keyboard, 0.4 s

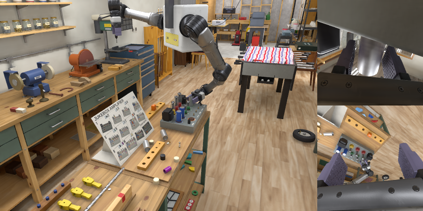R -285 180 1625, 0 100 0, -36 0 93, 94. L 232 687 1642, -78 25 -57, 59 0 -81, 50. Base. Camera 808, -1 41 91, 100 2 0

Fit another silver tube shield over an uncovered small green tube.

L> r33
